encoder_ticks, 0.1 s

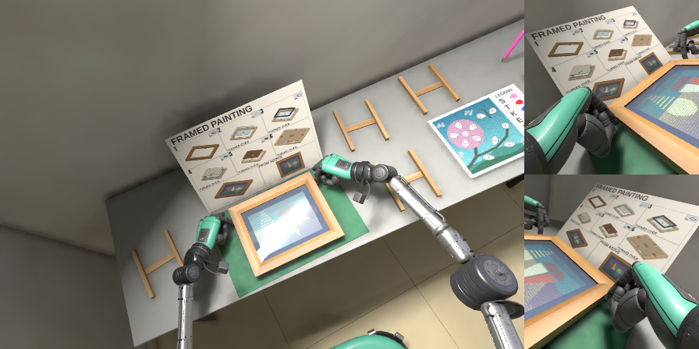R joints 70 29 -57 46 113 -40 -44, 730 -160 34, 15 47 -87, 81 44 38, 0, tips 21 44 80, 18 42 122, 6 43 74, -10 40 66, -22 39 60. L joints 61 34 -49 63 91 -33 -22, 712 149 32, 21 -45 -87, -86 34 -39, 0, tips 21 -44 80, 17 -48 124, 6 -44 74, -10 -40 67, -22 -38 60. Torso joints 197. Base. Camera 380 14 1009, 42 -2 -91, -37 -92 -15
2847,2382,1404,2568,3339,1590,1547,0,21,44,80,18,42,122,6,43,74,-10,40,66,-22,39,60,2737,2429,1495,2766,3086,1669,1799,0,21,-44,80,17,-48,124,6,-44,74,-10,-40,67,-22,-38,60,197,0,0,2048

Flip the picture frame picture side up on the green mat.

2844,2386,1407,2574,3343,1585,1546,0,21,44,80,18,45,123,6,43,74,-10,40,66,-22,39,61,2737,2433,1494,2767,3100,1665,1789,0,21,-44,80,17,-49,124,6,-43,74,-10,-40,66,-22,-38,60,197,0,0,2048
